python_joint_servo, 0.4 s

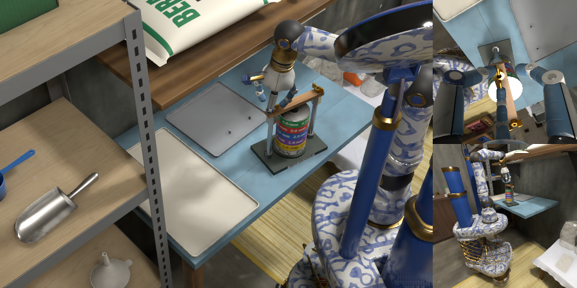R joints -13 -8 38 96 3 83 76, 260 303 988, 13 7 -99, 90 -43 8, 39, tips 0 -24 145, 23 13 147, -31 10 147. Torso joints 297. Base. Camera -827 715 2091, 65 -16 -74, -23 -97 0
arm.servo_j([-0.221, -0.146, 0.669, 1.667, 0.050, 1.447, 1.327])
arm.gripper.move(0.039)
arm.move_thumb(0.000, -0.024, 0.145)
arm.move_index(0.023, 0.013, 0.147)
arm.move_middle(-0.031, 0.010, 0.147)
torso.move(0.297)
base.move(0.000, 0.000, 0.000)

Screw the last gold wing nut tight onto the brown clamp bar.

arm.servo_j([-0.258, -0.129, 0.682, 1.576, 0.023, 1.519, 1.122])
arm.gripper.move(0.061)
arm.move_thumb(0.000, -0.038, 0.147)
arm.move_index(0.033, 0.019, 0.147)
arm.move_middle(-0.035, 0.018, 0.147)
